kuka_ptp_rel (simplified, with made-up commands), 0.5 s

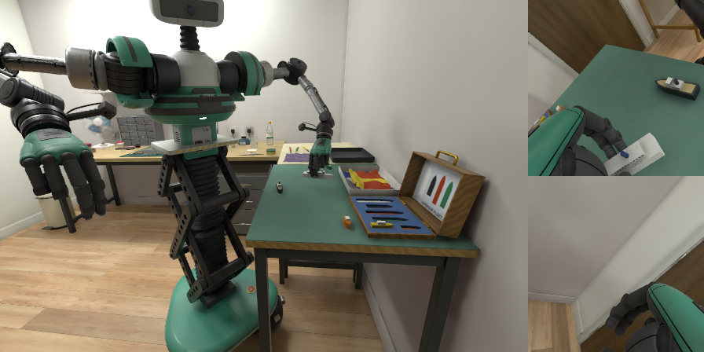R joints 68 109 -84 129 55 -24 38, 414 -396 200, 25 2 -97, 96 9 25, 21, tips 14 29 124, 24 65 125, 7 65 126, -10 40 66, -21 39 60. L joints 14 101 -50 117 132 -33 -84, 304 335 65, 0 1 -100, -37 93 1, 21, tips 15 -28 124, 24 -64 125, 6 -65 125, -10 -43 56, -22 -42 51. Torso joints 316. Base. Camera 845 -413 347, -72 63 -30, 67 74 -4

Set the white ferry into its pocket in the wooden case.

R: PTP_REL {A1 -0.03, A2 0.06, A3 0.00, A4 -0.01, A5 0.07, A6 0.08, A7 -0.07}
R: GRIP(20.9)
L: PTP_REL {A1 2.64, A2 -15.22, A3 13.17, A4 -10.15, A5 -19.07, A6 -12.24, A7 22.64}
L: GRIP(6.5)
